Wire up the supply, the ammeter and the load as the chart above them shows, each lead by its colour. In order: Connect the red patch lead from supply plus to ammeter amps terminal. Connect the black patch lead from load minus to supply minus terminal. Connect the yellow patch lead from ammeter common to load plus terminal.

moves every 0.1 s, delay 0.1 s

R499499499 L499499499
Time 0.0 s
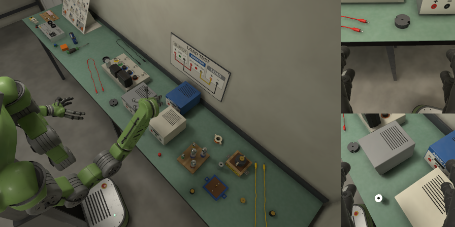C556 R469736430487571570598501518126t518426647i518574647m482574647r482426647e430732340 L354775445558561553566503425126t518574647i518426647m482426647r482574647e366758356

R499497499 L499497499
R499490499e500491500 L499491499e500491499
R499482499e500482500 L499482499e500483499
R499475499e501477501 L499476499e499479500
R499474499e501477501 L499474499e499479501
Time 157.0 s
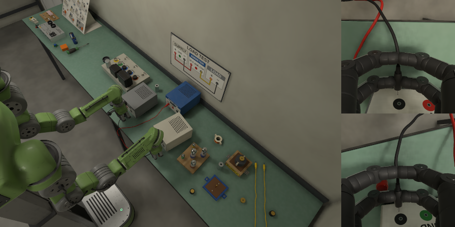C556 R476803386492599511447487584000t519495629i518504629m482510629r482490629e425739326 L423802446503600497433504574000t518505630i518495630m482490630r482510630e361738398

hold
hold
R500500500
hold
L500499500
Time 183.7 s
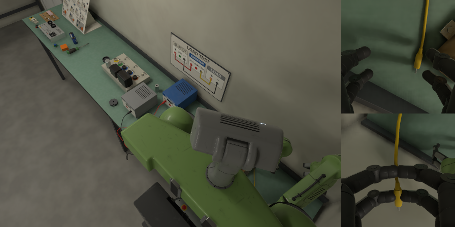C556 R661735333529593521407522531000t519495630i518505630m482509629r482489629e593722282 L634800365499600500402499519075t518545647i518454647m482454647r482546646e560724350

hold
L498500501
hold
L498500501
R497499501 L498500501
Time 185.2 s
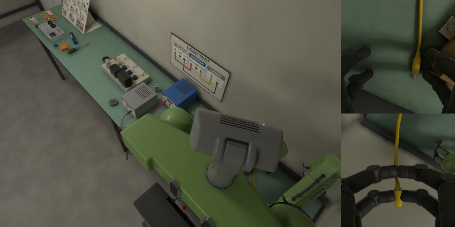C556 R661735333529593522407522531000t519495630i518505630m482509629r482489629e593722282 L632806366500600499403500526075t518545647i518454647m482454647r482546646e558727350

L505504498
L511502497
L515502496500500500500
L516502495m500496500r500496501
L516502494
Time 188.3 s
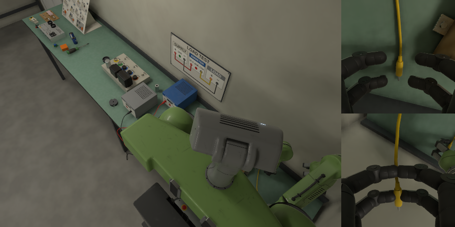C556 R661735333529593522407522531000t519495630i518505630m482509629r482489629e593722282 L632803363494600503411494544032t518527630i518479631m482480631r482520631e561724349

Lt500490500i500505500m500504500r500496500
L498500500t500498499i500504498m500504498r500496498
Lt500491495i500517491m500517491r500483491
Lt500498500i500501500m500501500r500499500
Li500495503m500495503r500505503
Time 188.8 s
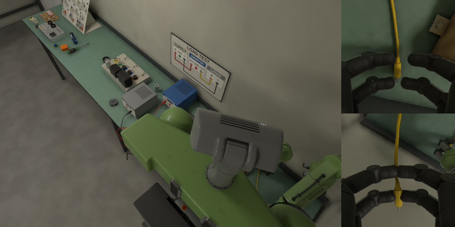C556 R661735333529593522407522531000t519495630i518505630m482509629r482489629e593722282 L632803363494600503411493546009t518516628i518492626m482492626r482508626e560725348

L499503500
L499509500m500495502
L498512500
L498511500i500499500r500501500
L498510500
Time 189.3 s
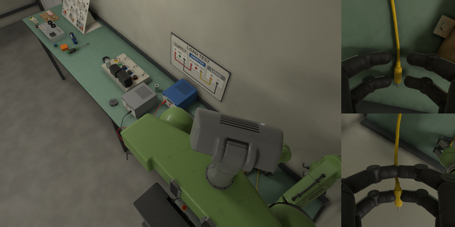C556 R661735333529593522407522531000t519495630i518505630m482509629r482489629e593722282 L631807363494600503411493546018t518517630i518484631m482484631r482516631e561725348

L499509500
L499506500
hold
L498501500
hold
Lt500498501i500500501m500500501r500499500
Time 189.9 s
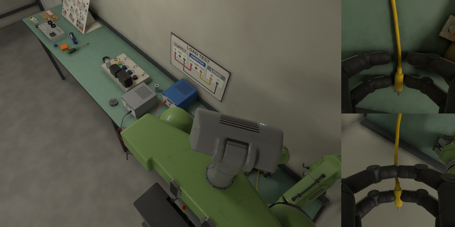C556 R661735333529593522407522531000t519495630i518505630m482509629r482489629e593722282 L632811363494600503411493546018t518517630i518484630m482484630r482517631e562726349

Lt500495501i500504501m500504501r500495500
Lt500495500
Lt500495500i500505500m500505500r500495500
Lt500496500i500505500m500505500r500495500
Lt500497500i500505500m500502500r500499500
Ri500466466r500534471 Lt500497500i500505500m500499500r500500499
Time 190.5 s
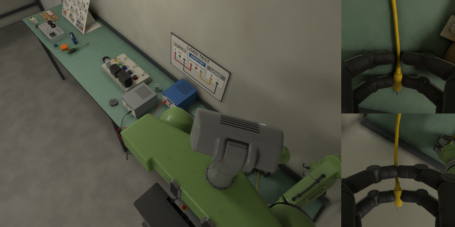C556 R661735333529593522407522531000t519495630i518505630m482509629r482489629e593722282 L632811363494600503411493546006t518511631i518489630m482488631r482512631e562726349

Lt500496500i500505500m500499500
Lt500496499i500505500
Lt500495499i500506500
Rm500467471 Lt500498498i500503498m500503499r500497499
Lt501488491i500518487m500518489r500482489
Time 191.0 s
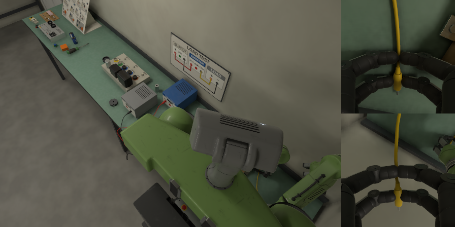C556 R661735333529593522407522531000t519495630i518505630m482509629r482490629e593722282 L632810363494600503411494546000t518508632i518492632m482487631r482512631e562726349

Lt501479482i500529473m500530476r500471476
Lt500476478i500534466m500533469r500467469
Rr500534470 Li500533467m500533470r500468470
L498496500t500478481i500532469m500532471r500468471
Rm500467470 L498491500
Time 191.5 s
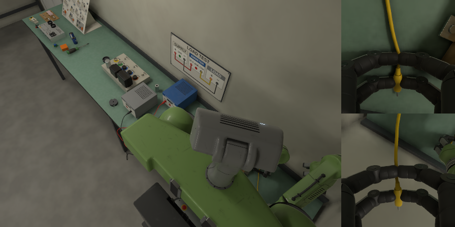C556 R661735333529593522407522531000t519495630i518505630m482509629r482490629e593722282 L631811363494600503411493546000t518505629i518494629m482490629r482510629e562726349

L499485500
L499479500
L499483500
L499492500
hold
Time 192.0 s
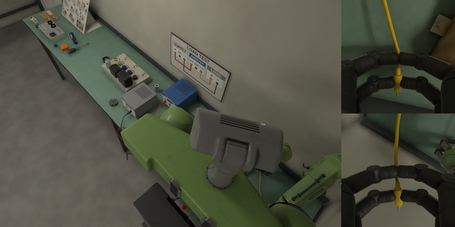C556 R661735333529593522407522531000t519494630i518505630m482509629r482489629e593722282 L631804363494600503411493546000t519505629i518494629m482490629r482510629e560725348

hold
hold
R500498494501505502500 L499487493500497497500
R502497488502510503500 L499474485501494493500
R502497483503513503500 L496464478502492490500e474507488
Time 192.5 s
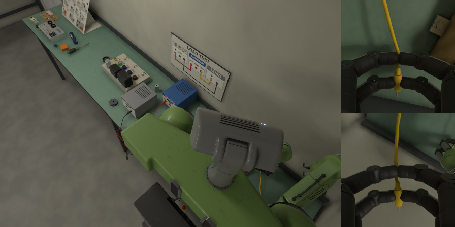C556 R662735332529593521408521534000t519494630i518505630m482509629r482489629e593722282 L632802362496600503410495544000t519505629i518494629m482490629r482510629e559725348

R501497481502514503500 L494460473502490489500e472508487
R501497482502514503500e500498496 L492460470501489489500e485505492
R500498484502512502500 L491464471501490490500
R501499487501509502500 L492470475501491491500
R500499491500507501500 L494476481500493494500
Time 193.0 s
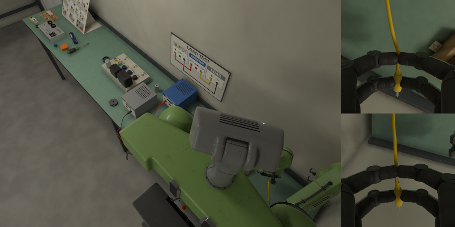C556 R663734323528594519418514556000t519494630i518505630m482509629r482489629e592720278 L630781348514599507405512528000t519505629i518494629m482490629r482510629e544728341

R499499495500504501500 L496486489500496497500
hold
hold
hold
hold
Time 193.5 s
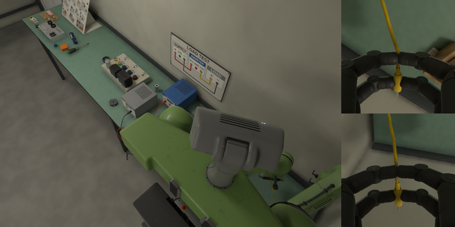C556 R663734320528594517422512561000t518494630i518505630m482509629r482489629e591719278 L628775343520598509404517521000t519505629i518494629m482490629r482510629e540728338

B499500500
B494500500
R498499499 B486500500
B476500500
B467500500
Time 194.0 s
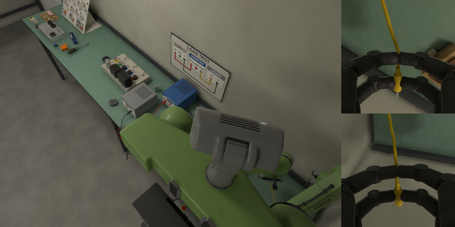C556 R662734319528595517422512561000t518494631i518505630m482509629r482489629e589719276 L627776341519598509404517521000t519505629i518494629m482490629r482510629e538728337

B458501500
B450501500
B444501501
B439500501
B435500501
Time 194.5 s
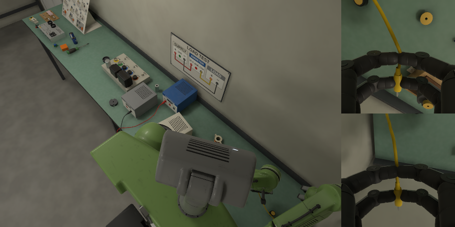C556 R644734302528594517422512561000t518494631i518505630m482509629r482489629e571719260 L609775325519598509404517521000t519505629i518494629m482490629r482510629e520728320

B433501500
B432501500
B432501500
B433501501
B436501501
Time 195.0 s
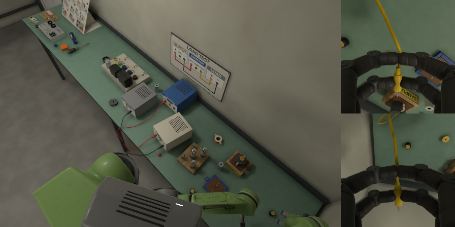C556 R617734278528594517422512561000t518494631i518505630m482509629r482489629e545719235 L582775300519598509404517521000t519505629i518494629m482490629r482510629e494728296

B440500500
B446500500
B453500500
B460501500
B468501500
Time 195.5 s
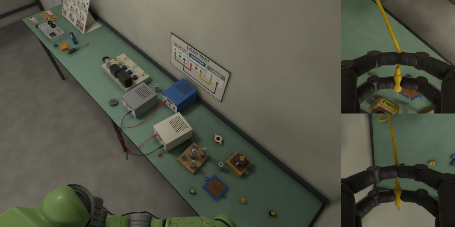C556 R592734255528594518421512561000t518494631i518505630m482509629r482489629e519719212 L557775277520598509404517521000t519505629i518494629m482490629r482510629e468728272

B478500501
B488500501
hold
B500505499
B501511500
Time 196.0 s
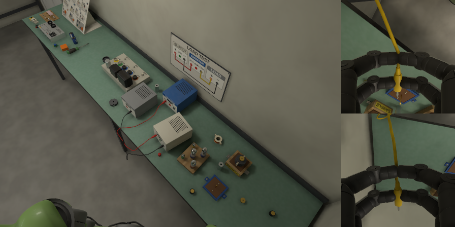C556 R585734249528594518421512561000t518494631i518505630m482509629r482489629e514719207 L550775272520598509404517521000t519505629i518494629m482490629r482510629e463728268

B500518500
B500523500
B500530500
B500536500
B500541500
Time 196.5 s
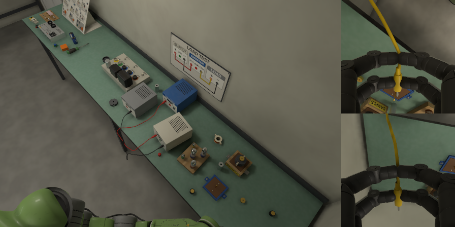C556 R579734258528594518421512561000t518494631i518505630m482509629r482489629e507719215 L544775280519598509404517521000t519505629i518494629m482490629r482510629e455728276

B501545500
B501550500
B501555500
B501559500
R496498501500500499500 B501562499
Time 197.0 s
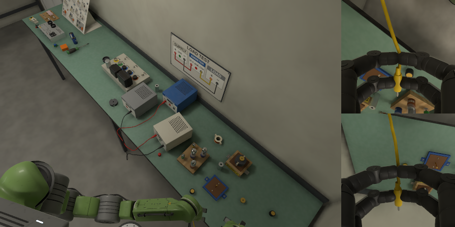C556 R562734276527595517421512561000t518494631i518505630m482509629r482489629e490719234 L527775299519598509404517521000t519505629i518494629m482490629r482510629e438728295

R496498501 B501565499
Rt500524478 B501567500
B501569500
B501570500
B501571500
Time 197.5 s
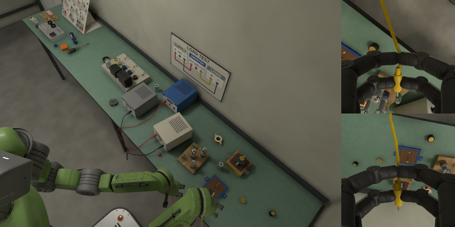C556 R538734303528594517422512561000t518494631i518505630m482509629r482489629e465719260 L503775325519598509404517521000t519505629i518494629m482490629r482510629e414728321

B501571500
B501570500
B501569500
B501568500
B501565500
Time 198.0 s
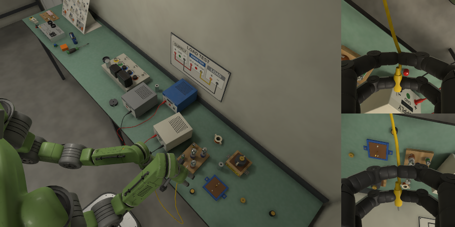C556 R512734331528594517422512561000t518494631i518505630m482509629r482489629e440719289 L477775354520598509404517521000t519505629i518494629m482490629r482510629e389728349

B501562500
B501559500
B501556499
B501551499
B500546500
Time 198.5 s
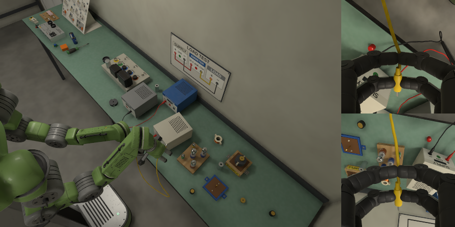C556 R489734356528594517422512561000t518494631i518505630m482509629r482489629e417719313 L454775379520598509404517521000t519505629i518494629m482490629r482510629e366728374

B500541500
B501536500
B501530500
B500524500
B500518500
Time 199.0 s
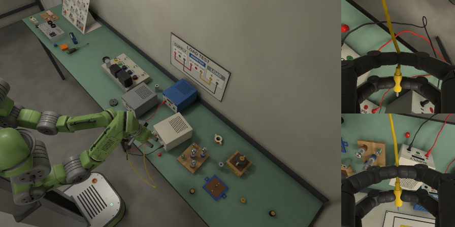C556 R474734372528594517422513561000t518494631i518505630m482509629r482489629e403719329 L439775395520598509404518521000t519505629i518494629m482490629r482510629e352728390

B500511500
B500505500
hold
R501500497
hold
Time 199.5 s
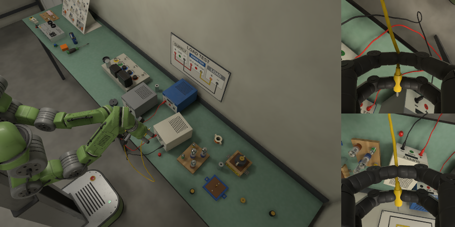C556 R471734376528594517422512561000t518494631i518505630m482509629r482489629e399719333 L436775399520598509404517521000t519505629i518494629m482490629r482510629e348728394

hold
hold
hold
hold
hold
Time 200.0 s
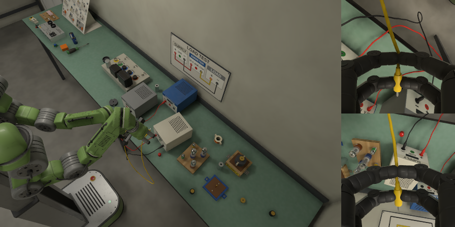C556 R471734376528594517422512561000t518494631i518505630m482509629r482489629e399719333 L436775398519598509404517521000t519505629i518494629m482490629r482510629e348728394

hold
Rt500524477
hold
hold
hold
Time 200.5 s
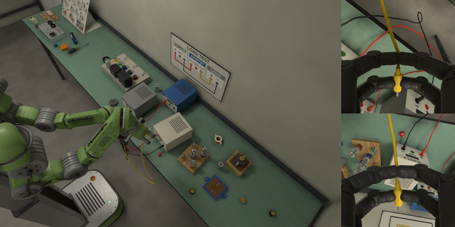C556 R471734376528594517422512561000t518494631i518505630m482509629r482489629e399719333 L436775398519598509404517521000t519505629i518494629m482490629r482510629e348728394

hold
hold
hold
hold
hold
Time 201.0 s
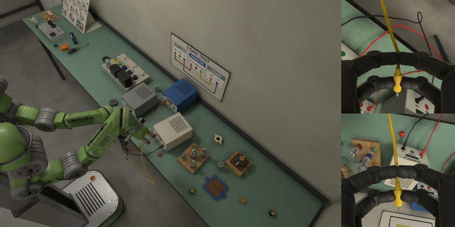C556 R471734376528594517422512561000t518494631i518505630m482509629r482489629e399719333 L436775398519598509404517521000t519505629i518494629m482490629r482510629e348728394

hold
hold
hold
hold
hold
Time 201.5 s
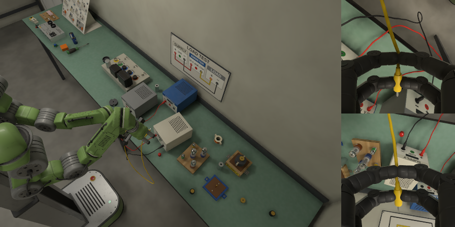C556 R471734376528594517422512561000t518494631i518505630m482509629r482489629e399719333 L436775398519598509404517521000t519505629i518494629m482490629r482510629e348728394

hold
R494510506500501501500 L492508512500504498500
R488522513500502501500 L486517525500509496500
R483530518502503501500 L482521533501511493500
R479533522504503500500 L480519535502511489500
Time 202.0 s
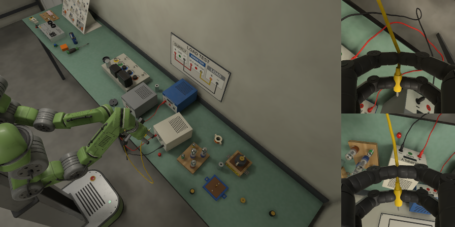C556 R469739378527595517422511562000t518494631i518505630m482509629r482489629e397722333 L434779403522597508406520527000t519505629i518494629m482490629r482510629e343731396

R475534525505502500500 L478515537505511488500
R472530527507502500500 L478511538508511490500
R468522530507503502500 L478507540510511495500
R466513532506503504500 L479504542510511500500
R465510534504502507500 L482504540506511507500
